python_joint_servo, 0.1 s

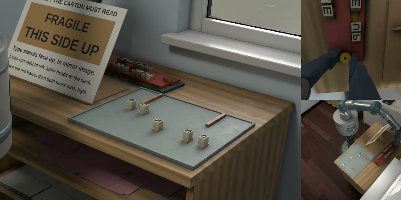R joints -32 72 59 0 49 -52, 631 378 41, 0 0 -100, -100 9 0, 28. Torso joints 349. Base. Camera -241 -1151 576, 56 74 -37, 81 -58 6
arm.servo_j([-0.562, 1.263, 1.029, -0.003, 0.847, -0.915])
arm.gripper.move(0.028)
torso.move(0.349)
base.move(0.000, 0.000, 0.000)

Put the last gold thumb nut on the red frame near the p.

arm.servo_j([-0.566, 1.271, 1.008, -0.002, 0.861, -0.614])
arm.gripper.move(0.018)
